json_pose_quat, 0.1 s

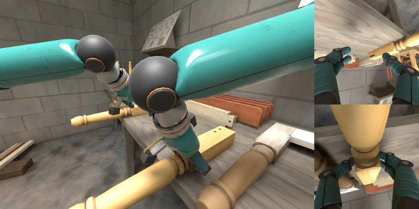R 440 38 712, 50 -19 -85, 59 78 18, 46, tips 0 -33 145, 12 30 146, -12 32 146. L 545 223 789, 70 -3 -72, 12 99 7, 72, tips 0 45 145, 12 -43 147, -12 -44 146. Base. Head 19 17. Camera 181 31 932, 90 32 -30, 33 -94 0
{"right": {"position": [0.440, 0.038, 0.712], "rotation": [0.277, 0.328, 0.903, -0.002], "gripper": 0.046, "thumb": [0.000, -0.033, 0.145], "index": [0.012, 0.030, 0.146], "middle": [-0.012, 0.032, 0.146]}, "left": {"position": [0.545, 0.223, 0.789], "rotation": [0.377, 0.071, 0.924, 0.010], "gripper": 0.072, "thumb": [0.000, 0.045, 0.145], "index": [0.012, -0.043, 0.147], "middle": [-0.012, -0.044, 0.146]}, "base": [0.000, 0.000, 0.000], "head": [0.340, 0.305]}

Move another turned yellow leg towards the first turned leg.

{"right": {"position": [0.440, 0.038, 0.710], "rotation": [0.276, 0.328, 0.903, -0.001], "gripper": 0.032, "thumb": [0.000, -0.025, 0.143], "index": [0.012, 0.023, 0.145], "middle": [-0.012, 0.025, 0.145]}, "left": {"position": [0.545, 0.224, 0.790], "gripper": 0.073, "index": [0.012, -0.044, 0.147]}, "head": [0.337, 0.304]}
